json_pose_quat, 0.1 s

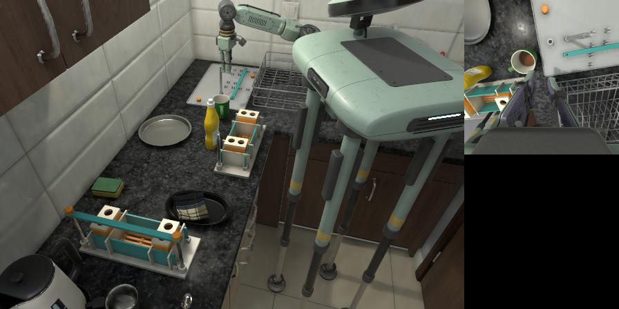R 638 294 226, -2 0 -100, 80 -60 -1, 23. Base. Camera -719 579 907, 74 -17 -65, -22 -98 0
{"arm": {"position": [0.638, 0.294, 0.226], "rotation": [0.005, -0.895, -0.445, 0.006], "gripper": 0.023}, "base": [0.000, 0.000, 0.000]}

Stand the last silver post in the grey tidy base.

{"arm": {"position": [0.697, 0.299, 0.225], "rotation": [0.003, -0.895, -0.445, 0.001]}}
